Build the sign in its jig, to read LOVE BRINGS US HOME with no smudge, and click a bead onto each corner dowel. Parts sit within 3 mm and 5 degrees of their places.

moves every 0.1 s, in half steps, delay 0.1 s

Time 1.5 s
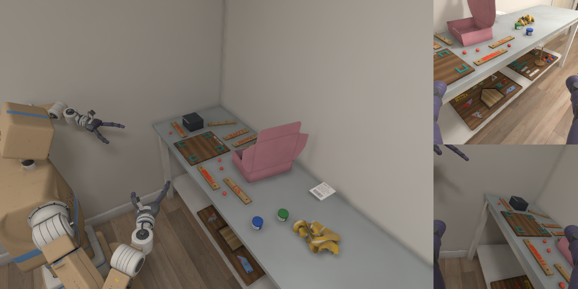C537 R438689422490507599594467512126t500426646i500574647e418723327 L373691517593529478478496402126t500575646i500426647e254681544

R498498498 L498498498
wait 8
L498498502t500499500i500501500
L503502512502498504500t500488500i500512500
L511510523505496511500
L518520536509494523500t500489500i500511500
L523526548514490535500t500493500i500511500
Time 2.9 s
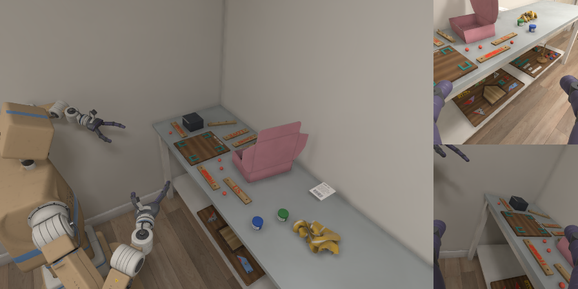C537 R438689422490507599594467512126t500426646i500574647e418723327 L374692520592533480480497402113t500565646i500435647e257683546

L524530550517486542500t500494500i500511500
L521530542519484544500t500495500i500511500e622470527
L520532538521484546500t500494500i500511500e616446515
L518536532523484546500t500493499i500511496e599420499
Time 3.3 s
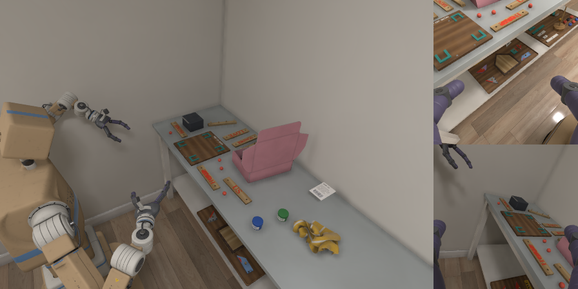C537 R438689422490507599594467512126t500426646i500574647e418723327 L379700531580559492488503401093t500557646i500447647e279682553

L515544529525482546500t500493500i500511493e587404486
L511550523525480544500t500492500i500512487e582404475
L506554513522482538500t500492498i500512487e579422469
L498552500519486530500t500492495i500510490e569446470
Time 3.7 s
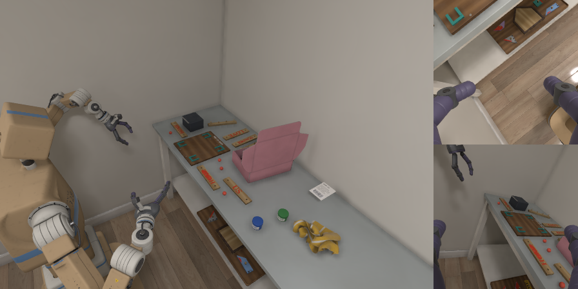C537 R438689422490507599594468512126t500426646i500574647e418724327 L382710538556582512496517401071t500549646i500462640e298664551

L493542493512492521500t500492491i500503495e552468476
L491524491507496511500t500491489i500503499e529484487
L493512493t500489489
Lt500489494i500504499
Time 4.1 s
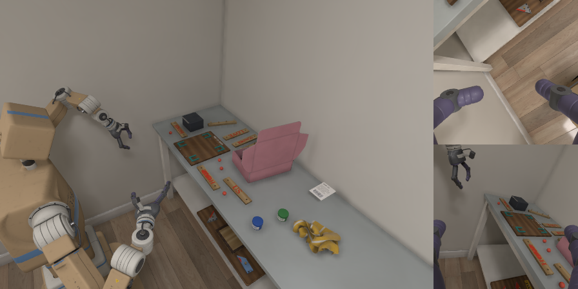C537 R438689422490507599594467512126t500426646i500574647e418724327 L382720537540588524500527404051t500538638i500470631e309656546

Lt500489500i500517493
Lt500504503i500500499
Lt500503498i500497501
Lt500500495i500494502
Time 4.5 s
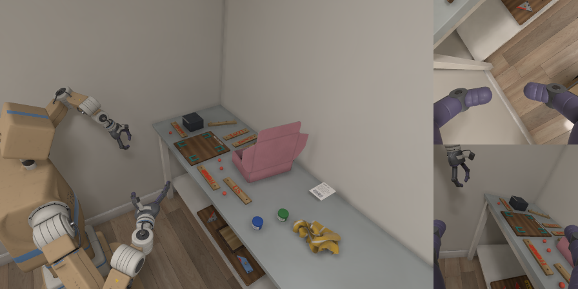C537 R438689422490507599594467512126t500426646i500574647e418724327 L381720537540588525500527404030t500527634i500481627e309656546

L496496498t500498496i500495502
Li500498501
L496496500
hold
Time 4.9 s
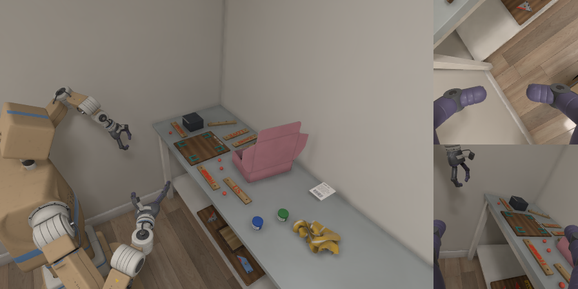C537 R438689422490507599594467512126t500426646i500574647e418724327 L381720537540588524500527404040t500529630i500473631e309656546

hold
hold
R496492500 L498494498
R496478500e499476494 L496480498e504484498
R498462498e495456489 L496462500e502466498
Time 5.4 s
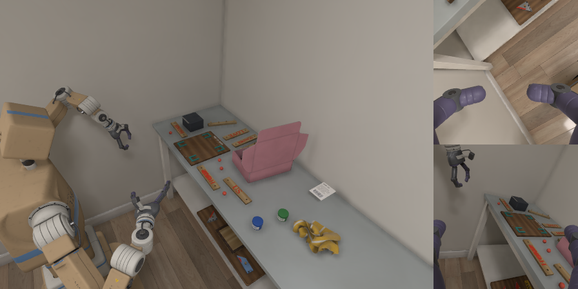C537 R438688422490507599594468512126t500426646i500574647e418723327 L381719537540588524500527404040t500529630i500473631e309656546

R496450498e497446490 L496450500e502456498
R496446500e501444492 L498446500e502454496
R498448500e503446494 L498450500e502458496
R498452500e501450494 L498454500e502460498
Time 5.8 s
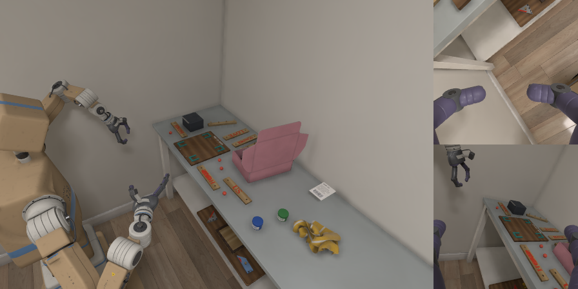C537 R438677422490507599594467512126t500426646i500574647e418713325 L381708537540588525500527404040t500529630i500472631e308647546

R496462500e496458496 L498464498e504464500
R496478500e492470497 L498478498e504474500
L496492500
hold
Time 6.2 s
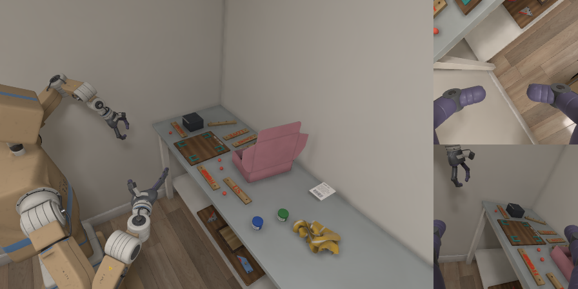C537 R438671422490507599594467512126t500426646i500574647e416703324 L381702537540588525500527404040t500529630i500472631e309639545

hold
hold
hold
B502501497
B506505487
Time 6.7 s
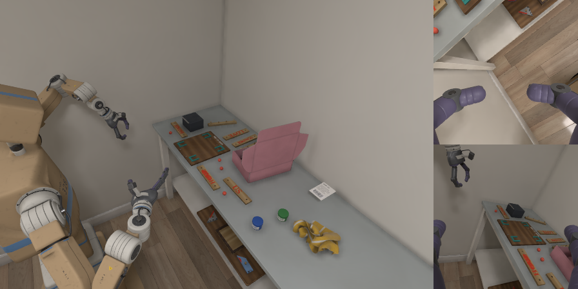C537 R438671422490507599594467512126t500426646i500574647e416703324 L381703537540588524500527404040t500529630i500472631e308639545

B512510474
B520515460
B526519448
R500498502 B530522439
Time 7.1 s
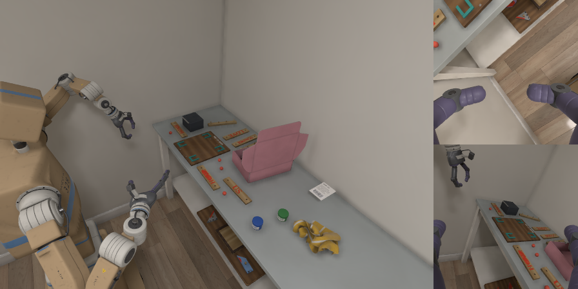C537 R440671420497507600594467505126t500426646i500574647e411703324 L391702538542588521493527404040t500529630i500472631e320639553

B533523433
B536525429
B538526425
B537526426
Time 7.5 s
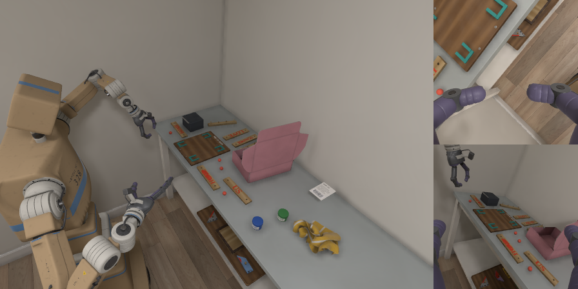C537 R444671413517507598593467486126t500426646i500574647e396703325 L420702539545588513474527407040t500529630i500472631e352639567

B534524431
B530522439
B525518449
B520515459
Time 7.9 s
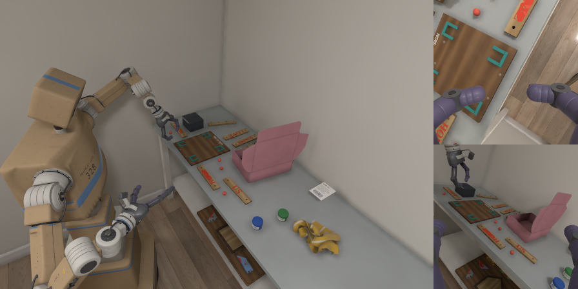C537 R447671406537507593589467467126t500426646i500574647e381703329 L449703535547588503455527415040t500529630i500472631e389639576

B513510473
B507505487
L496496498 B503504492
B503509485
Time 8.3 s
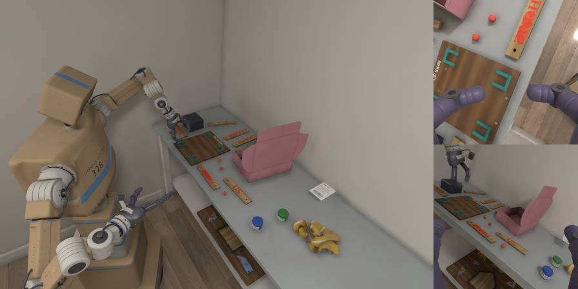C537 R447671403545507589585467459126t500426646i500574647e375703332 L461703530547588499447527419040t500529630i500472631e405639577

B505516472
B509523459
B512530447
B514536437
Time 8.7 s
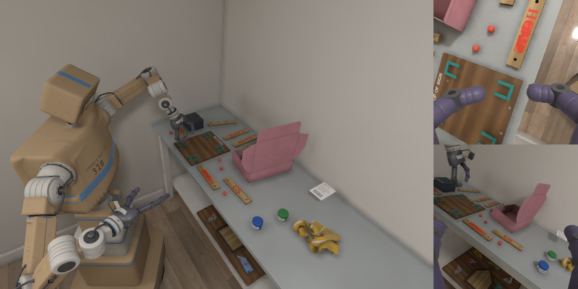C537 R444671401552507585582467453126t500426646i500574647e367703337 L468702527547588495441527424040t500529630i500472631e416639579

B515539431
B516540428
B517542425
B517540429
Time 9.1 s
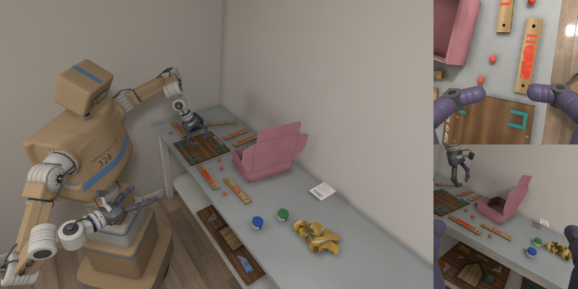C537 R436671401568507573570467437126t500426646i500574647e347703353 L485702519545588486427527437040t500529630i500472631e445639580

B516538434
B513534440
B511528449
B509522460
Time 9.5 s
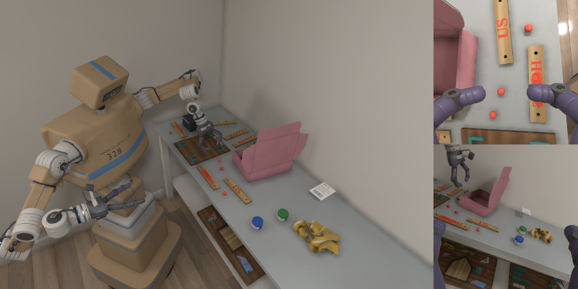C537 R429671401582507557556467424126t500426646i500574647e332703373 L501703507541588477416527453040t500529630i500472631e473639575

B505514475
B502507488
hold
hold
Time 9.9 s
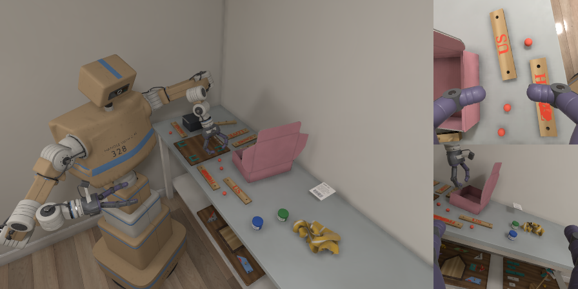C537 R425671402586507550549467419126t500426646i500574647e326703382 L506703501539588473412527461040t500529630i500472631e484639571

hold
hold
hold
hold
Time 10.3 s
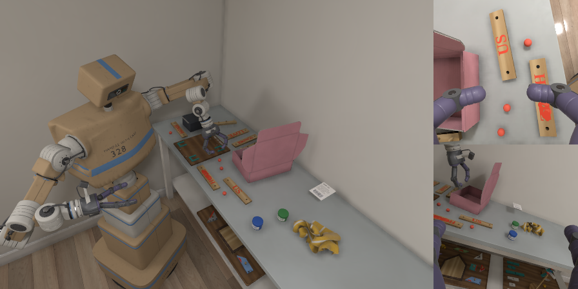C537 R425671402586507550549467419126t500426646i500574647e326703382 L506702501539588473412527461040t500529630i500472631e484639571

hold
L508502515500496502500e497496510
L520508534501490506500e494494523
L534516557499476510500e490490535
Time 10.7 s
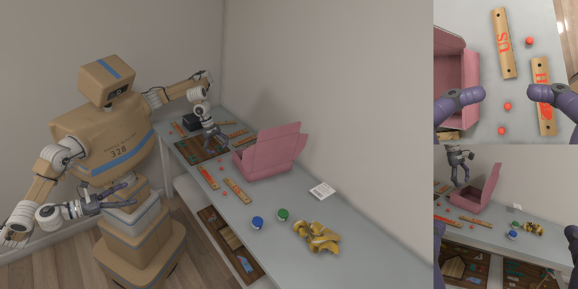C537 R425671402586507550549467419126t500426646i500574647e326703382 L507703503538589475413526459040t500529630i500472631e484639572

L547524577499464512500e486488540
L556528586498452514500e486488538
L554528587496446515500e487490530
L554528585491440511500e493504529
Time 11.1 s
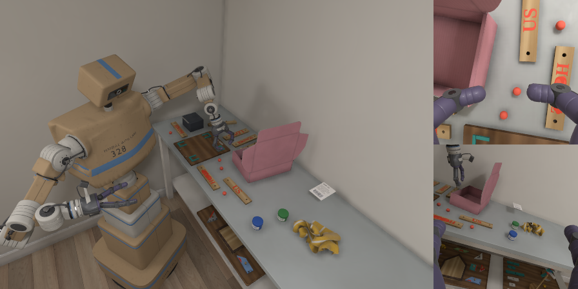C537 R425671402586507550549467419126t500426646i500574647e326703382 L518709519535592484426517434040t500529630i500472631e481636580

L551526581489438507500
L549526581488436503500
L547524579486436502500
L549526579486436502500
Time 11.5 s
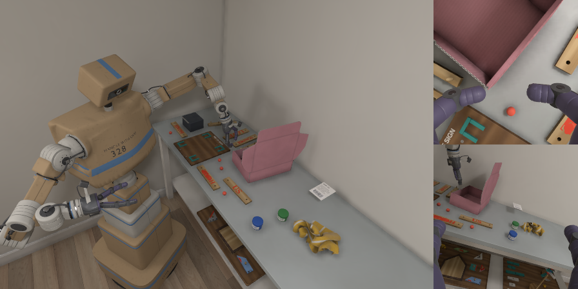C537 R425671402586507550549467419126t500426646i500574647e326703382 L530716537535593492464506407040t500529630i500472631e480639587

L549526577488436499500
L549526579492436499500
L549526581494436497500
L553528583500440496500
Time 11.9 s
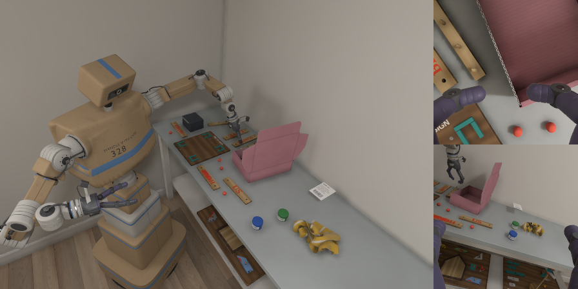C537 R425671402586507550549467419126t500426646i500574647e326703382 L541722555536593502512497401040t500529630i500472631e480645592

L553532581504446496500
L546534571508456495500
L539536562508466495500
L526532539506480495500
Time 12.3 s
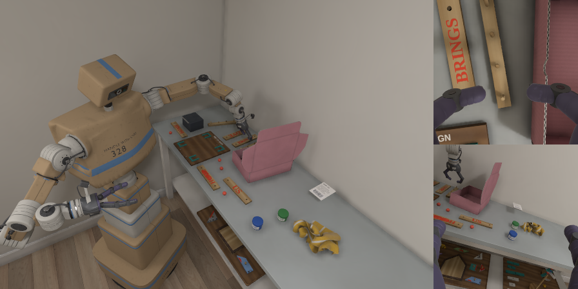C537 R425671402586507550549467419126t500426646i500574647e326703382 L552730572534592518548499412040t500529630i500472631e483650587

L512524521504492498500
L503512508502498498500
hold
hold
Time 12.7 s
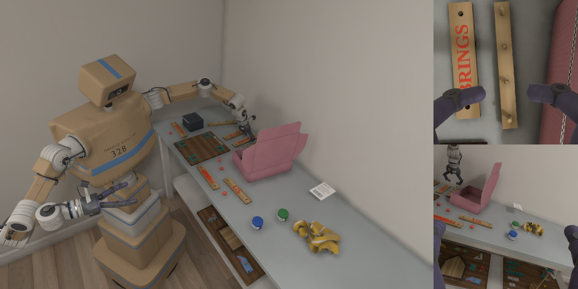C537 R425671402586507550549467419126t500426646i500574647e326703382 L555735576534591522554500416040t500529630i500472631e485654584

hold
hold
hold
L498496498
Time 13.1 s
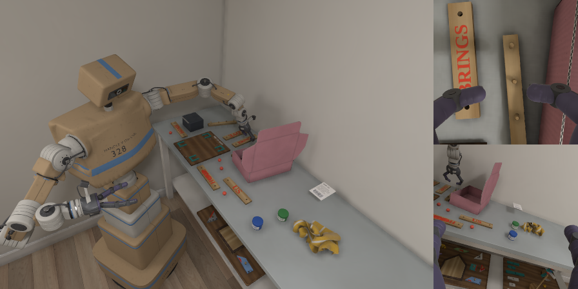C537 R425671402586507550549467419126t500426646i500574647e326703382 L555734576534591522554500416040t500529630i500472631e485654584

hold
hold
hold
L496496515496494498500
L494492533490486497500
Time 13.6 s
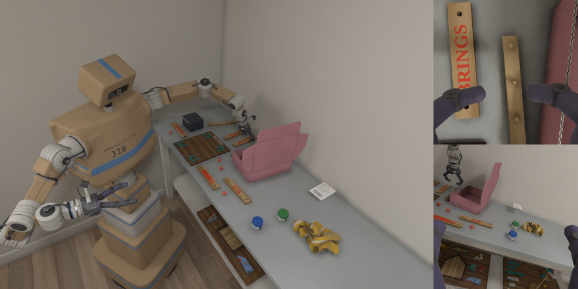C537 R425671402586507550549467419126t500426646i500574647e326703382 L555734576534591522554499416040t500529630i500472631e485654584

L490490557483472494500
L488488578475458489500
L487488580470450487500
L484488578471444489500
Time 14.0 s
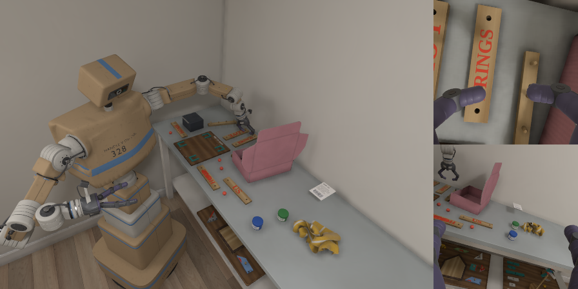C537 R425671402586507550549467419126t500426646i500574647e326703382 L553733589535592516573484433040t500529630i500472631e481655595

L484488572473440489500
L483490566473436489500
L483490562475436491500
L481490562477434490500
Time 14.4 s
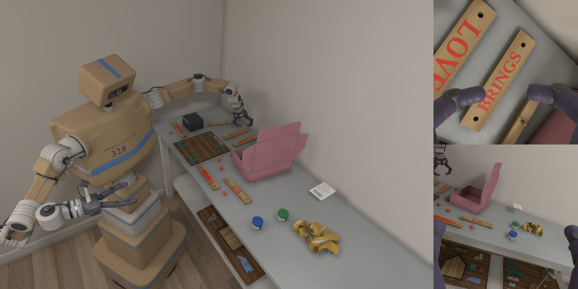C537 R425671402586507550549467419126t500426646i500574647e326703382 L550731605536592513592467477040t500529630i500472631e474657606

L478492557479436490500
L476492557479434490500
L476492555479436492500
L474492553479434490500
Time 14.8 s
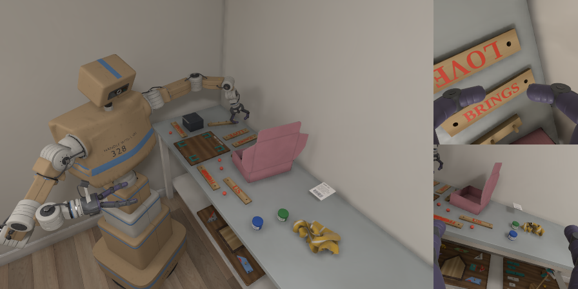C537 R425671402586507550549467419126t500426646i500574647e326703382 L546730618536592515588461529040t500529630i500472631e469659612

L469494552479434490500
L465494550479436492500
L459494549477434492500
L457494547477436492500
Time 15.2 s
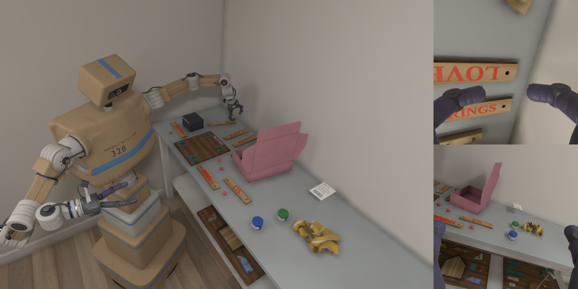C537 R425671402586507550549467419126t500426646i500574647e326703382 L539729629534593517559465573040t500529630i500472631e464661617

L450496544475438493500
L442500543473436493500
L436502541473438493500
L434506541473442495500
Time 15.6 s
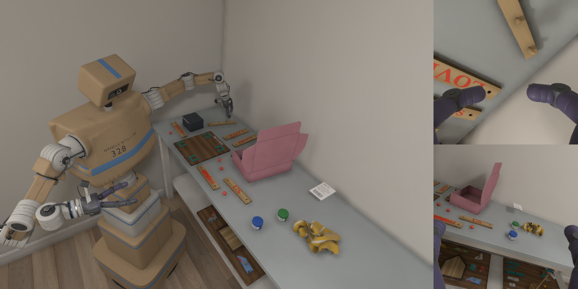C537 R425671402586507550549467419126t500426646i500574647e326703381 L528729639531594514516480597040t500529630i500472631e456664624

L434510541474450497500
L442514539477462496500
L459518527486476498500e470506515
L477516515492488499500e481498508
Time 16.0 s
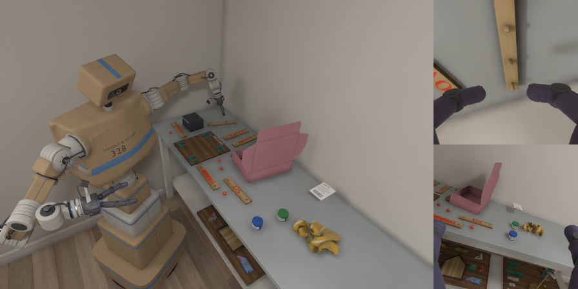C537 R425671402586507550549467419126t500426646i500574647e326703381 L515733647531595507482498598040t500529630i500472631e445669629

L490508505
L494502501
hold
hold
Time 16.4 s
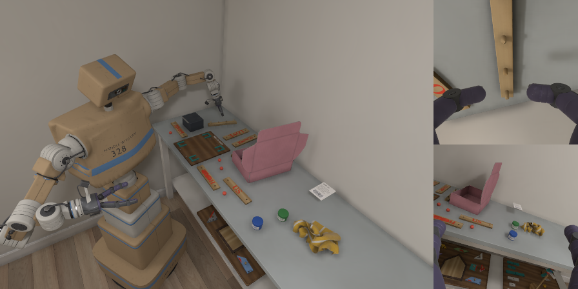C537 R425671402586507550549467419126t500426646i500574647e326703381 L513735648530595506479500598040t500529630i500472631e442669630

L500508500
L502524500e500494500
L504546500500498500500
L504562500
L504560500
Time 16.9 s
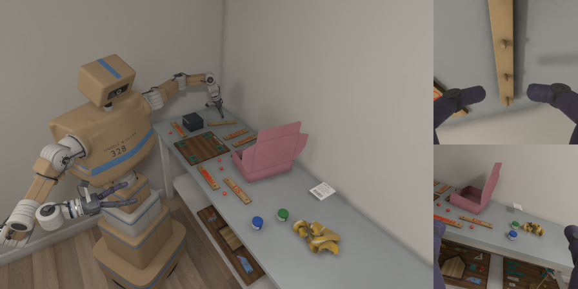C537 R425671402586507550549467419126t500426646i500574647e326703381 L514741648530595506478500598040t500529630i500472631e443668630

L504552500
L504538502
L502530502
L500518500
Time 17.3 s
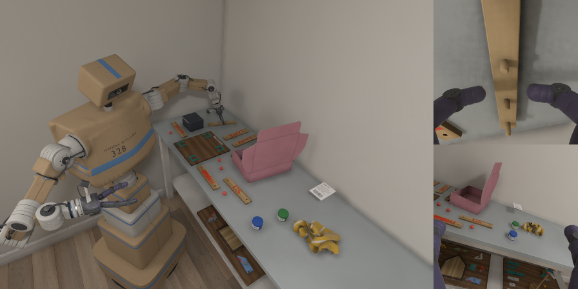C537 R425671402586507550549467419126t500426646i500574647e326703381 L516753649530595506478500598040t500529630i500472631e446669629

L500510500
hold
hold
hold
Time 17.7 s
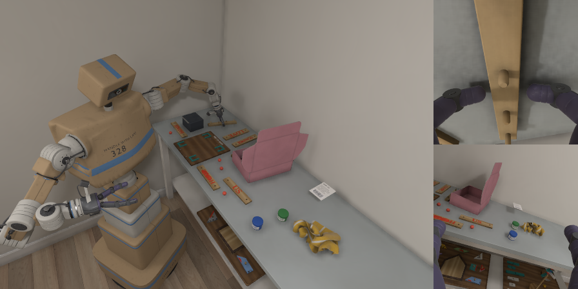C537 R425671402586507550549467419126t500426646i500574647e326703381 L516757649530595506478500598040t500529630i500472631e447669628

hold
Lt500494500i500505500
hold
Li500505500
Li500505500
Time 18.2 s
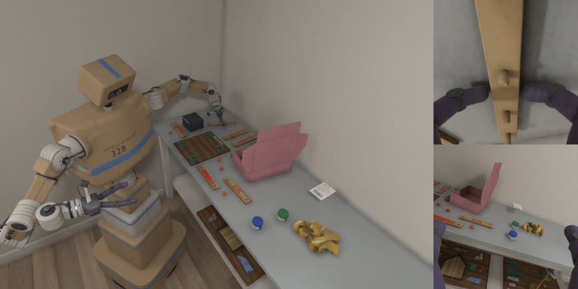C537 R425671402586507550549467419126t500426646i500574647e326703381 L516757649530595506478500598031t500524630i500476631e447669628

Lt500499500i500505500
Lt500498500i500505500
Lt500497500i500505500
Lt500496500i500505500
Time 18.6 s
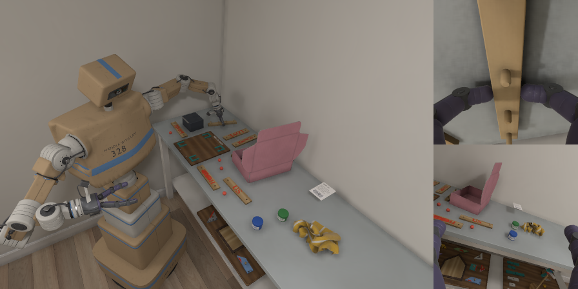C537 R425671402586507550549467419126t500426646i500574647e326703381 L516757649530595506478500598024t500522630i500481631e447669628

Lt500499499i500504498
Lt500494496i500511493
Lt500490494i500518489
Lt500488494i500518489
Lt500487494i500519490
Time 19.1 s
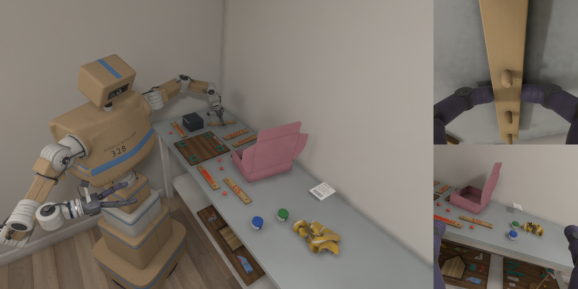C537 R425671402586507550549467419126t500426646i500574647e326703381 L516757649530595506478500598021t500520629i500483630e447669628

hold
hold
L498482498i500520489
L496462498
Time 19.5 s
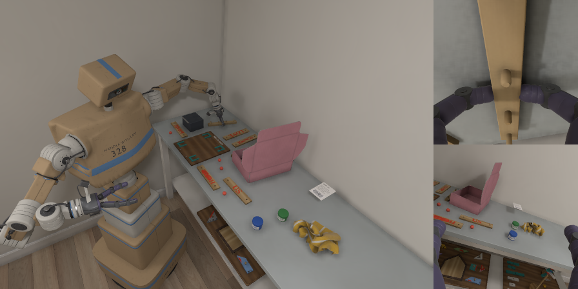C537 R425671402586507550549467419126t500426646i500574647e326703381 L516757649530595506478500598020t500520629i500483630e447669628

L494434499
L493410495
L489396491
L480398484
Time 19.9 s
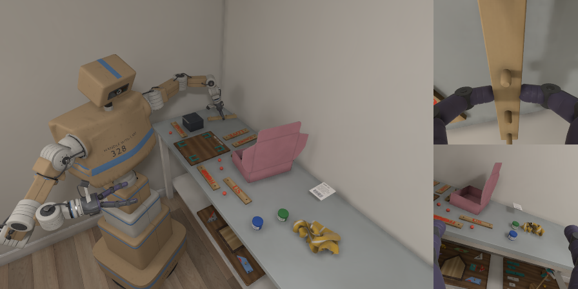C537 R425671402586507550549467419126t500426646i500574647e326703381 L516741648531595506478501598020t500520630i500483630e444668630

Re500500500 L460420464e465480514
Re500500500 L440446448e442470518
L429466443e432470518
L434482445500500502500e439474513
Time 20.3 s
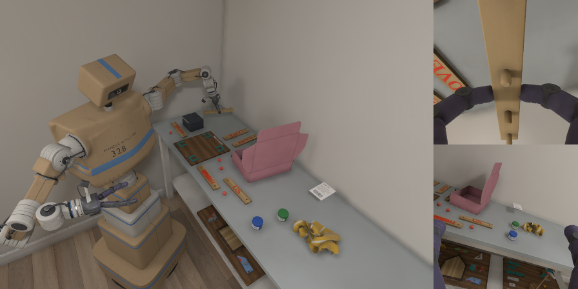C537 R425671402586507550549467419126t500426646i500574647e326703381 L506726640531595507478500598020t500520630i500483630e435664633

L451492457e458478507
L471494475e476484503
L487496487
hold
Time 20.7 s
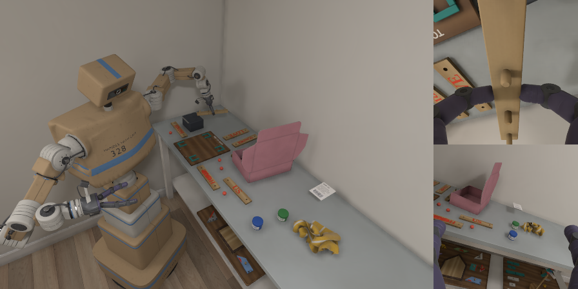C537 R425671402586507550549467419126t500426646i500574647e326703381 L498725633530595508478499598020t500520630i500483630e426659634

hold
L496498500
B501500501
B505496507
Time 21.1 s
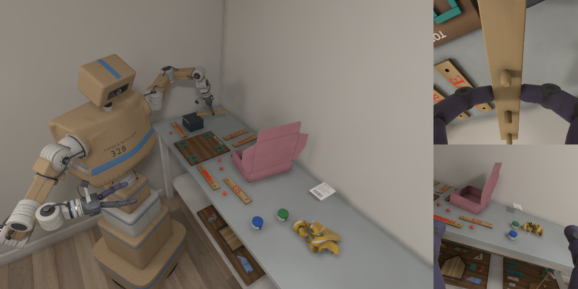C537 R425671402586507550549467419126t500426646i500574647e326703381 L497725632530595507478500598020t500520630i500483630e425659634

B514488520
B524480534
B534473547
B541467557
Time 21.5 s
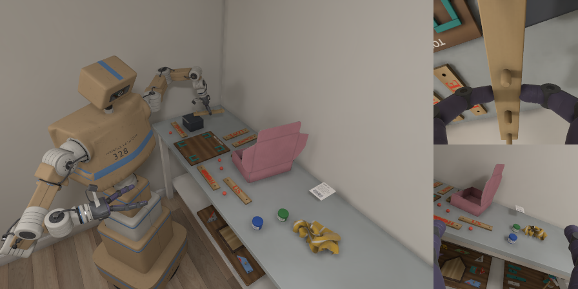C537 R436671397582507556555467423126t500426646i500574647e336703372 L491725632529595509471500596020t500520630i500483630e421659630

B546464565
B548462568
B549462568
B548463566
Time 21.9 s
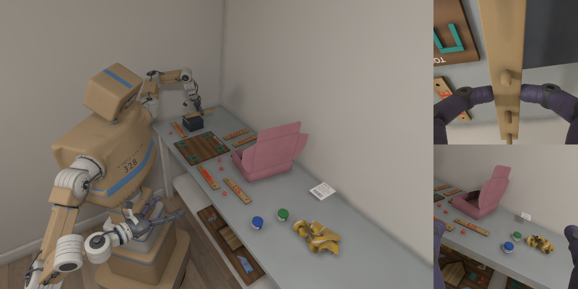C537 R466671388570507571569467436126t500426646i500574647e372703344 L475725629527595515453500588020t500520630i500483630e407659614

B543467559
B534473548
B526479538
B516487523
